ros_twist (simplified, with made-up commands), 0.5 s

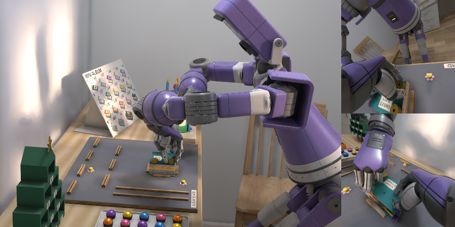R 435 18 77, -10 32 -94, 95 31 0, 14, tips 15 33 124, 23 61 125, 6 62 125, -10 41 66. L 421 111 77, 0 1 -100, 81 59 1, 23, tips 17 -25 125, 24 -64 126, 6 -64 125, -10 -43 56. Base. Camera 365 1854 763, 4 -96 -28, -100 -5 6

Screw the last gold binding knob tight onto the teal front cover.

right_twist: {linear: {x: 0.000, y: 0.000, z: 0.000}, angular: {x: 0.00, y: 0.00, z: 0.00}}
right_gripper: {position: 0.016}
right_thumb: {thumb_x: 0.000, thumb_y: 0.000, thumb_z: 0.000}
right_index: {index_x: 0.000, index_y: 0.000, index_z: 0.000}
right_middle: {middle_x: 0.000, middle_y: 0.000, middle_z: 0.000}
right_ring: {ring_x: 0.000, ring_y: 0.000, ring_z: 0.000}
left_twist: {linear: {x: 0.003, y: 0.000, z: -0.001}, angular: {x: -0.01, y: -0.01, z: 1.92}}
left_gripper: {position: 0.023}
left_thumb: {thumb_x: -0.002, thumb_y: -0.003, thumb_z: 0.001}
left_index: {index_x: -0.002, index_y: -0.001, index_z: 0.000}
left_middle: {middle_x: 0.000, middle_y: 0.000, middle_z: 0.000}
left_ring: {ring_x: 0.000, ring_y: 0.005, ring_z: 0.017}
cmd_vel: {linear: {x: 0.000, y: 0.000}, angular: {z: 0.000}}
